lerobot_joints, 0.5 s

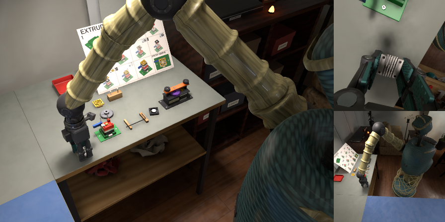R joints 135 -2 5 102 -3 -33 -47, 759 -161 19, 1 1 -100, -81 58 0, 41. Torso joints 557. Base. Camera 293 447 895, 17 -71 -68, -97 -26 2
{"j1.pos": 135.2, "j2.pos": -1.8, "j3.pos": 5.0, "j4.pos": 101.5, "j5.pos": -3.4, "j6.pos": -33.1, "j7.pos": -46.7, "grip.pos": 37, "t1.pos": 557.4, "forward.pos": 0.0, "left.pos": 0.0, "turn_left.pos": 0.0}

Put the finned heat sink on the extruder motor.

{"j1.pos": 137.1, "j2.pos": -1.2, "j3.pos": 5.4, "j4.pos": 101.9, "j5.pos": -3.9, "j6.pos": -34.6, "j7.pos": -47.5, "grip.pos": 1, "t1.pos": 557.3, "forward.pos": 0.2, "left.pos": 0.0, "turn_left.pos": 0.0}
